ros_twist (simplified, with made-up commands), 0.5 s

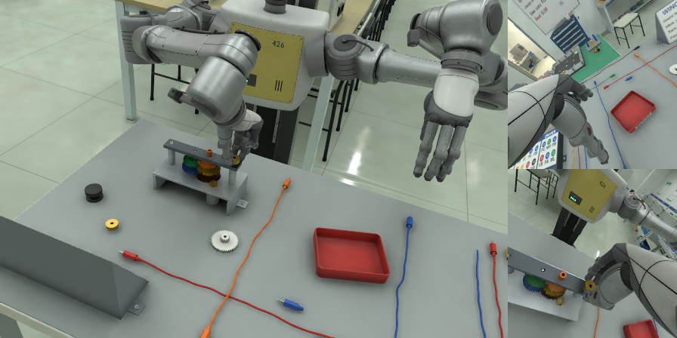R 597 64 126, 0 0 -100, -96 27 0, 16, tips 16 34 134, 26 67 136, 7 67 135, -11 47 60. L 601 413 245, 0 0 -100, -100 0 0, 104, tips 9 10 133, 25 -112 135, 6 -113 135, -11 -113 131. Camera 1286 244 648, -78 -15 -61, -27 96 11

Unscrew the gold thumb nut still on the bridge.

right_twist: {linear: {x: 0.000, y: -0.001, z: 0.001}, angular: {x: -0.01, y: -0.01, z: -1.19}}
right_gripper: {position: 0.022}
right_thumb: {thumb_x: -0.002, thumb_y: -0.017, thumb_z: 0.002}
right_index: {index_x: 0.002, index_y: 0.012, index_z: 0.000}
right_middle: {middle_x: 0.000, middle_y: 0.014, middle_z: 0.002}
right_ring: {ring_x: 0.000, ring_y: 0.000, ring_z: 0.000}
left_twist: {linear: {x: 0.000, y: -0.001, z: 0.000}, angular: {x: 0.00, y: 0.00, z: 0.00}}
left_gripper: {position: 0.104}
left_thumb: {thumb_x: 0.000, thumb_y: 0.000, thumb_z: 0.000}
left_index: {index_x: 0.000, index_y: 0.000, index_z: 0.000}
left_middle: {middle_x: 0.000, middle_y: 0.000, middle_z: 0.000}
left_ring: {ring_x: 0.000, ring_y: 0.000, ring_z: 0.000}
